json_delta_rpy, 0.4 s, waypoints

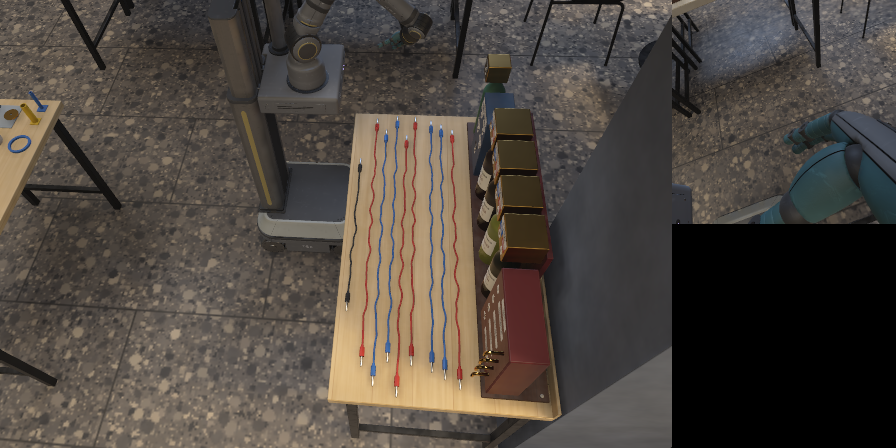R 333 123 248, -80 11 -60, 49 70 -52, 81, tips 13 -10 103, 18 89 104, 3 90 105. Base. Camera 348 -1373 1476, -9 52 -85, 99 9 -5

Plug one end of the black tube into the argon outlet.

{"arm": {"position": {"x": 33.5, "y": -153.8, "z": -70.1}, "rotation": {"roll": 11.8, "pitch": -20.1, "yaw": -20.1}, "thumb": {"thumb_x": -0.1, "thumb_y": 0.1, "thumb_z": 0.0}, "index": {"index_x": 0.1, "index_y": -0.1, "index_z": 0.0}}}
